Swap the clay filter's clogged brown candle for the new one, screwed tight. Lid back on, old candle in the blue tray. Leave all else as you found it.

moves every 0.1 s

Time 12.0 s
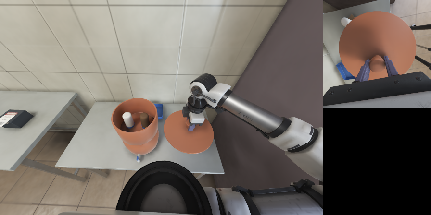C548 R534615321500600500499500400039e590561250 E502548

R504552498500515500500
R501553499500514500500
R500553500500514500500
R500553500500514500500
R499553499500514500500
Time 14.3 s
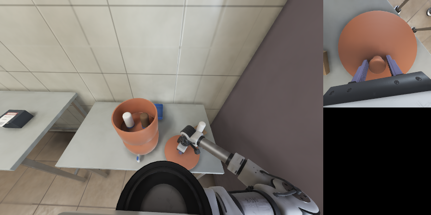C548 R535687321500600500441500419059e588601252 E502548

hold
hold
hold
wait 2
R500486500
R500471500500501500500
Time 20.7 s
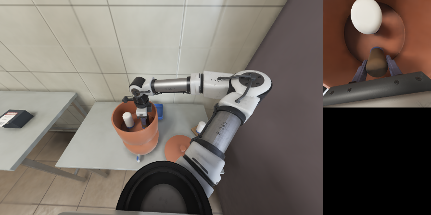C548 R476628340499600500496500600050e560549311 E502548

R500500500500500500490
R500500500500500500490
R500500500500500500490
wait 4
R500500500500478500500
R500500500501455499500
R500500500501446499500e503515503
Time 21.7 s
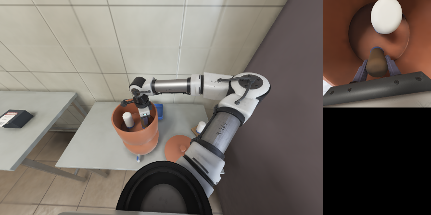C548 R476628340499600499466500594047e561551312 E502548

R500500500501445499500
R500500500501445499500
R500500500501446500500
R500500500502446500500
R500500500502445500500
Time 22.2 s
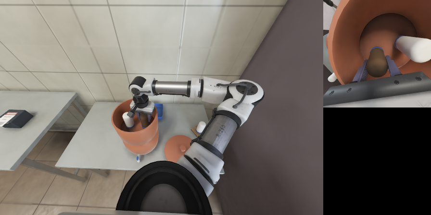C548 R476628340499600499402500521047e562558313 E502548

R500500500502445500500
R500500500502446500500
R500500500502446500500
R500500500502446501500
R500500500502446501500e502511500
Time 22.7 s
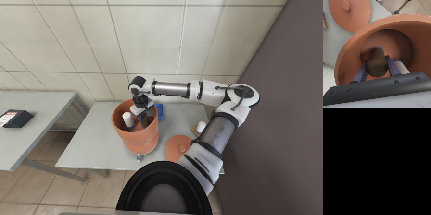C548 R476628340500600499438499422047e562562314 E502548

R500500500502446501500
R500501500501445501500
R501501500501445501500
R501501500501446501500
R501501500501446501500
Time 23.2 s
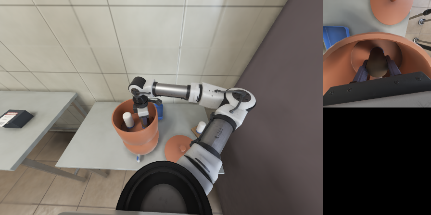C548 R476628340500600499533499406047e563566314 E502548

R500501500501446501500
R500501500501446501500e503511499
R500501501501446501500
R500501501501446501500
R500501501501446501500
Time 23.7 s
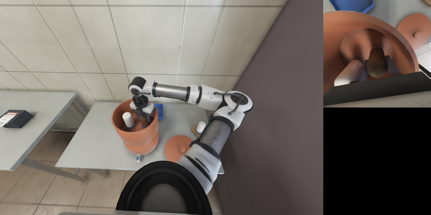C548 R476628340500600499597499477047e562570315 E502548

R500501501501445501500
R500501501501445501500
R500501501501446501500
R500501501501446501500
R500501501501450501500e501508499
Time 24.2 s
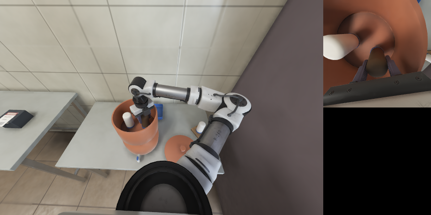C548 R476628340500600500571500570047e563572315 E502548

R500501501501468501500
hold
hold
R500501500500500501500
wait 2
R500501500500500501513
hold
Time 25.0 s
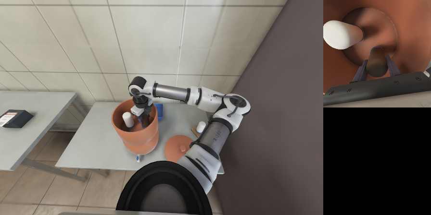C548 R476627340500600500556500583047e563573315 E502548

hold
hold
R499500500500504501500
R499500500500523500500
R500500500500543500500
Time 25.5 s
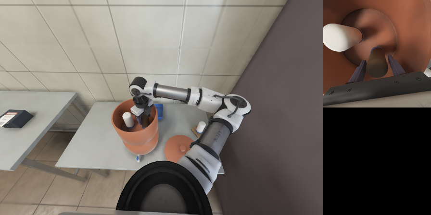C548 R476628340499600500567501574060e563573315 E502548

R500500500500552500500
R500500500500554500500e500498500
R500500500500554501500
R500500501500554501500
R500500500499555501500
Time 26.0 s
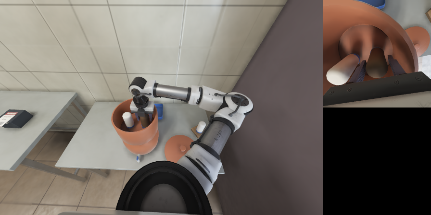C548 R476628340499600500599501485060e563571314 E502548

R500500500499555501500
R500500500500554500500
R500500500500554500500
R500500500499554500500e500496500
R500500500499554501500
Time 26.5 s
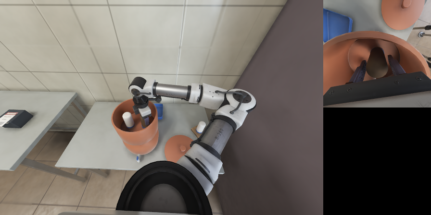C548 R476628340499600500548500412060e563567314 E502548

R500500500500554501500
R500500500500554500500
R500500500500554500500
R500500500500555500500
R500500500499555501500e500495499
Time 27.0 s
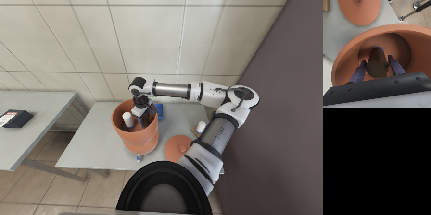C548 R476628340500600500443500418060e563563313 E502548

R500500500499554501500
R500500500500554500500
R500500500500554500500
R500500500500554501500
R500500500499554501500
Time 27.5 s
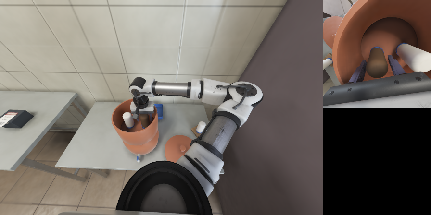C548 R476628340499600500400499504060e562559313 E502548

R500500500499554500500e499491499
R500500500500555500500
R500499500500555500500
R500499500499554500500
R500500500499554501500e496491499
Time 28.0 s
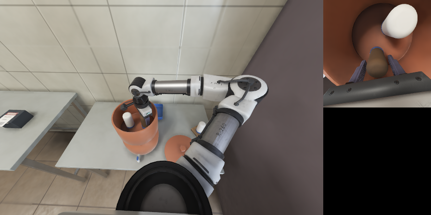C548 R476628340500600500450500587060e561553312 E502548

R500500500500550501500
R500499500500532500500
R500497500
hold
R500499500500500500500
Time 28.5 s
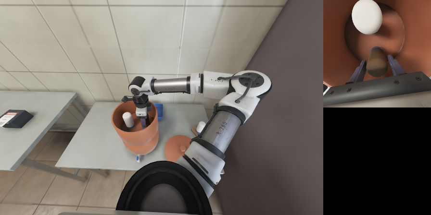C548 R476627340500600500497500600060e560549311 E502548

hold
R500500500500500500460
R500500500500500500460
R500500500500500500460
hold
R500500500500500500460
R500500500500500500490
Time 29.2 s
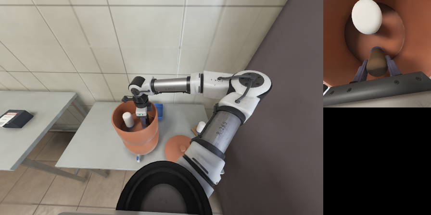C548 R476627340500600500497500600048e560549311 E502548

R500500500500488500490
R500500500500466500490
R500500500500451500500
R500500500500446500500e503515503
R500500500501446500500
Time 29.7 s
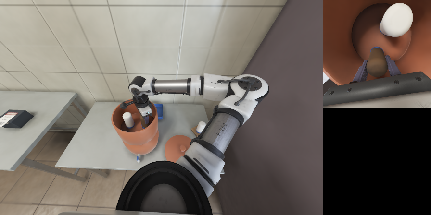C548 R476627340499600499439500579047e561554312 E502548

R500500500501446500500
R500500500501446499500
R500500500501446499500
R500500500501445500500e502512501
R500500500501445500500
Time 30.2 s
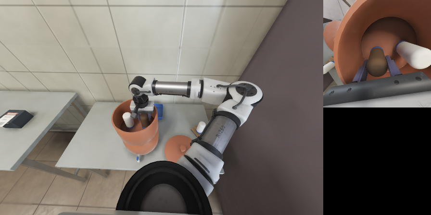C548 R476627340499600499400499491047e562560313 E502548

R500500500502446500500
R500501500502446500500
R500501500502446500500
R500501500501446500500
R500501500501445500500
